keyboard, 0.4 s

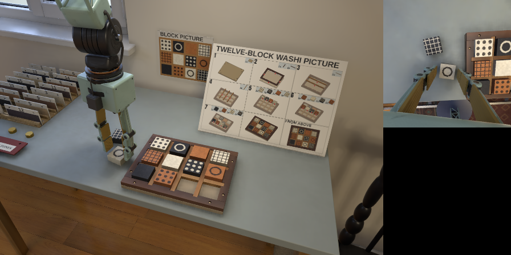R -206 569 644, 0 100 0, 88 0 -47, 67. Camera 614, 2 60 80, 100 -3 0

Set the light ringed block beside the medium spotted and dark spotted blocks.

> f3 x40
